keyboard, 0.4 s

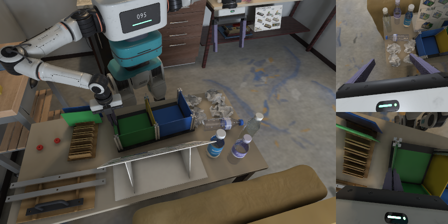R -260 748 520, 0 100 0, 95 0 32, 3. L 296 507 800, 12 90 -42, -96 0 -28, 128. Base. Camera 1616, 1 79 62, 100 -1 0

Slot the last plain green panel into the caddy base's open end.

R> f2 x3
